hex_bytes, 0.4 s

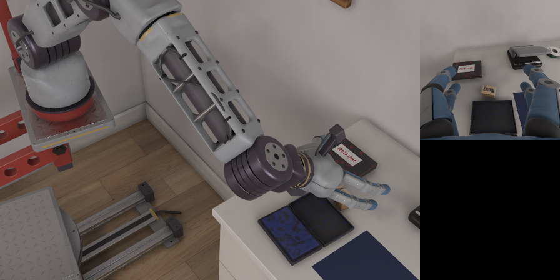R 256 653 560, 74 52 43, 50 0 -86, 121, tips 18 -69 147, 18 68 147, -18 68 147, -18 -68 147. Base. Camera 762, 0 71 70, 100 0 0

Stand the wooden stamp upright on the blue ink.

8297E988780883E7EE0AB800800800800800800800800800800800800800800800
